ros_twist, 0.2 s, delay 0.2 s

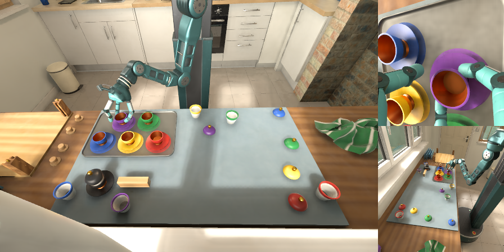R 394 -358 69, 37 -28 -88, -71 53 -47, 56, tips 0 -36 153, 32 18 153, -32 18 153. Base. Camera 947 -1 628, -66 -3 -75, -1 100 -4

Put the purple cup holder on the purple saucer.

twist: {linear: {x: 0.000, y: 0.000, z: 0.000}, angular: {x: 0.00, y: 0.00, z: 0.00}}
gripper: {position: 0.048}
thumb: {thumb_x: 0.000, thumb_y: 0.000, thumb_z: 0.000}
index: {index_x: 0.016, index_y: 0.008, index_z: 0.002}
middle: {middle_x: -0.017, middle_y: 0.008, middle_z: 0.004}
cmd_vel: {linear: {x: 0.000, y: 0.000}, angular: {z: 0.00}}
